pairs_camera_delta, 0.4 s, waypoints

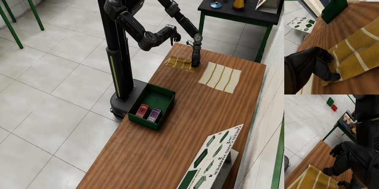R 248 -410 1830, 7 66 75, 49 -68 55, 44, tips 12 11 105, 17 68 105, 3 68 105, -11 68 102, -23 69 92. L 407 -245 1857, 7 66 75, 22 -74 63, 46, tips 13 -10 105, 18 -69 105, 3 -68 105, -11 -69 103, -23 -71 92. Base. Camera 2075, -7 -66 -75

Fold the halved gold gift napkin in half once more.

R: position x=+0 y=+0 z=+0 grip=-1 thumb thumb_x=+0 thumb_y=+0 thumb_z=+0 index index_x=+0 index_y=+0 index_z=+0 middle middle_x=+0 middle_y=+0 middle_z=-1 ring ring_x=+0 ring_y=+0 ring_z=+0 | L: position x=-3 y=+10 z=-7 grip=+34 thumb thumb_x=+0 thumb_y=+15 thumb_z=+0 index index_x=+0 index_y=-13 index_z=+0 middle middle_x=+1 middle_y=-23 middle_z=-1 ring ring_x=+0 ring_y=-13 ring_z=+0 little little_x=+0 little_y=-12 little_z=-4 | base forward=+0 left=+0 turn_left=+0.0
